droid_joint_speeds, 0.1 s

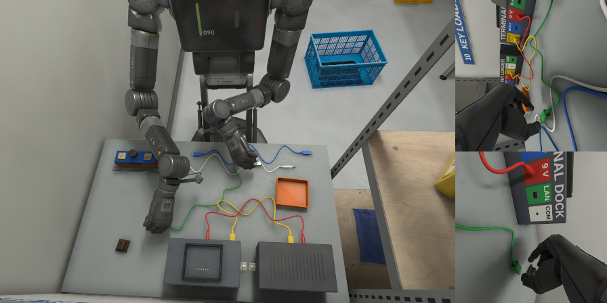R joints 37 14 -37 76 -16 -70 9, 614 -233 40, 19 -64 -75, 97 23 4, 13, tips 15 27 125, 15 66 126, 6 44 74, -10 40 66, -22 39 60. L joints 14 -2 -47 102 -49 -105 19, 392 97 40, 1 66 -75, -100 -3 -4, 13, tips 15 -27 125, 15 -67 126, 6 -44 74, -10 -40 66, -21 -39 60. Torso joints 377. Base. Camera 802 29 901, -46 -2 -89, 0 100 -3

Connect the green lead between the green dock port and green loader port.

[-0.09, -0.02, -0.05, -0.13, -0.16, 0.18, 0.13, 0.86, 0.000, 0.000, 0.000, 0.000, 0.000, 0.000, 0.000, 0.000, 0.000, 0.000, 0.000, 0.000, 0.000, 0.000, 0.000, -0.06, 0.02, 0.01, -0.17, 0.01, 0.15, 0.16, 0.87, 0.000, 0.000, 0.000, 0.000, 0.000, 0.000, 0.000, 0.000, 0.000, 0.000, 0.000, 0.000, 0.000, 0.000, 0.000, 0.000, 0.000, 0.000, 0.00]
